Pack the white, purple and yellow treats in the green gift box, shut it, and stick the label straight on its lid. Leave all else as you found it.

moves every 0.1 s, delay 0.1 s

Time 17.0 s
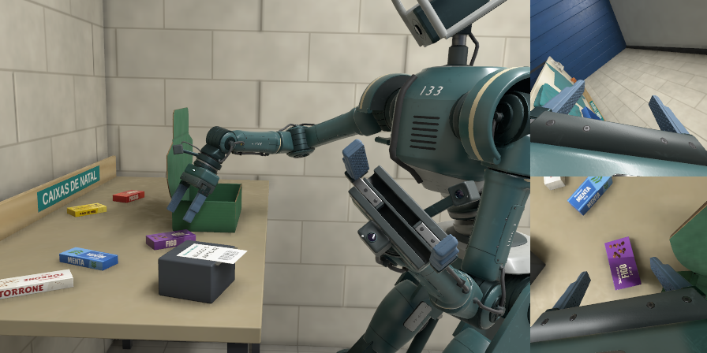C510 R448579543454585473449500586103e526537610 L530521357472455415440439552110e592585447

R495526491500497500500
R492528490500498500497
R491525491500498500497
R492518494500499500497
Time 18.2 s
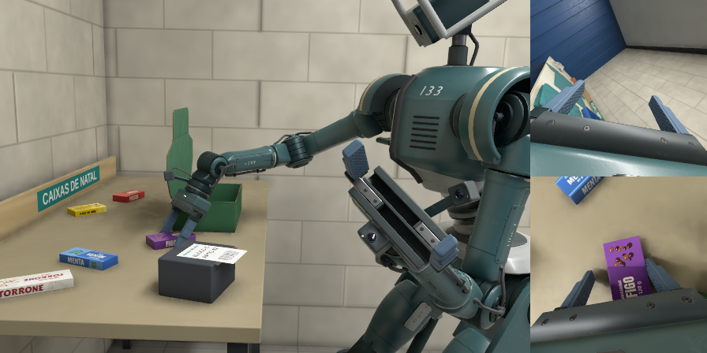C510 R444595538455585471445500583085e524543603 L530521357472455415440439552110e592585447

R500499500500500500497 L501500500499500499500
R500499500500500500497 L503501499497499495500
R500500500500500500497 L506502499494497491500
R500500500500500500497 L508503499492496488500
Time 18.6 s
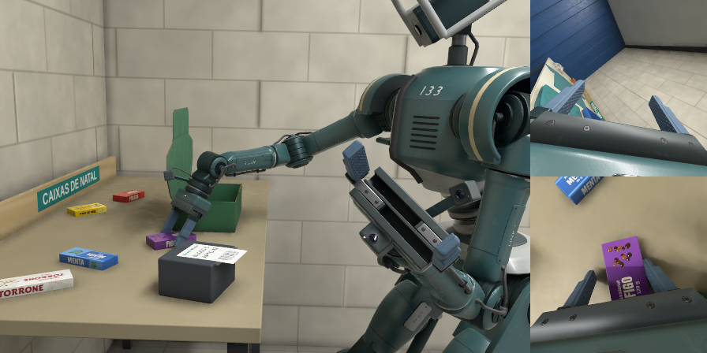C510 R444595538455585471445500583079e524543603 L530521357471455416438442553110e593586447

R500500500500500500497 L509503499490496485500
R500500500500500500497 L509503499490496484500
R500500500500500500497 L508503499490497485500
R500500500500500500497 L507503500490497485500
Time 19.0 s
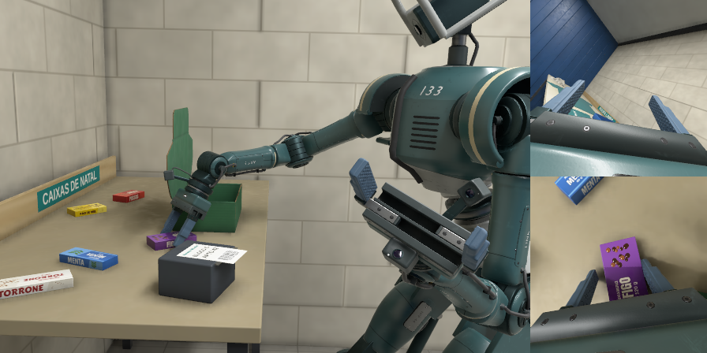C510 R444595538455585471445500583073e524543603 L534522356466450420425464555110e602586443

R500500500500500500497 L507504500490496484500
R500500500500500500497 L506504501490497484500
R500500500500500500497 L505504501490497485500
R500500500500500500497 L505504501490497485500
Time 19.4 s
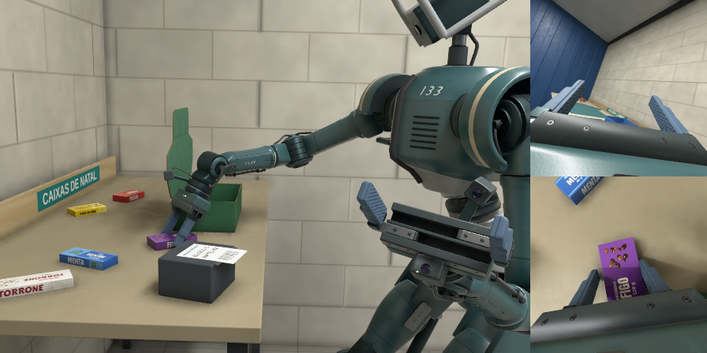C510 R444595538455585471445500583068e524543603 L537524356457448426417491555110e613586440

R502498501500500500497 L504505501490497484500
R506487504500500500497 L504505502490498484500
R511475506500501500497 L504505502490498484500
R514465506499506501497 L504505502490498485500
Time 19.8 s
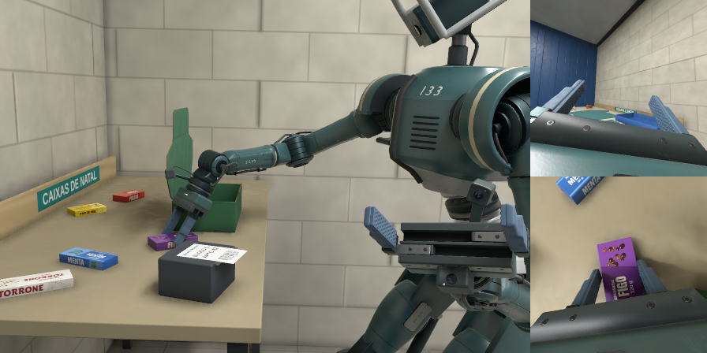C510 R444594538455585471445500583062e525542605 L539526357449448432415516551110e622584437

R515461507498511502497 L503506502490498485500e519494494
R518462514498514504497 L503507502490498484500e517494496
R522467523498515504497 L503507502491498484500e516494498
R522474530499516501497 L502507503490498484500e515494498
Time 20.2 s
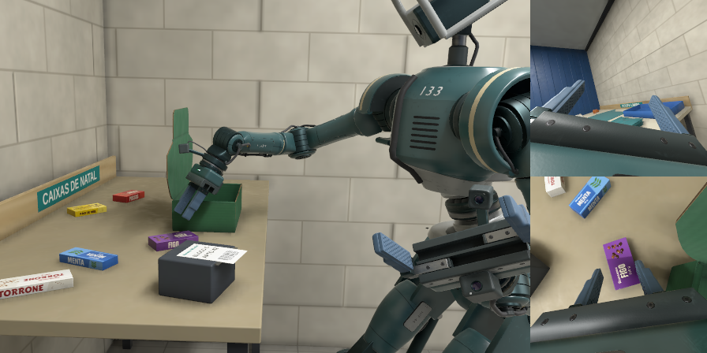C510 R452576542448582476457500590056e528537612 L540528358438452438422546543110e631582435

R519480534500516498497 L502507502490499485500e512496500
R516486538500516497496 L502507501492499487500e507498503
R512491542500516496500 L502506501495499491500e504499503
R508497546501515496500 L501503501497500495500
